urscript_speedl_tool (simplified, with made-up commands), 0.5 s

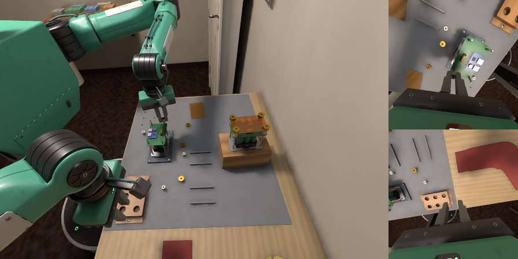R -191 418 138, 1 100 0, 1 0 -100, 24. L -147 476 481, 0 100 0, -96 0 -26, 11. Base. Camera 592, -5 75 66, 100 7 0

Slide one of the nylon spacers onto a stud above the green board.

right: speedl(in_tool([0.000, 0.000, 0.000, 0.00, 0.00, 0.00]), a=5)
right: rq_move(199)
left: speedl(in_tool([0.000, 0.000, 0.023, 0.00, 0.00, 0.00]), a=5)
left: rq_move(255)
set_base([0.000, 0.000, 0.000])
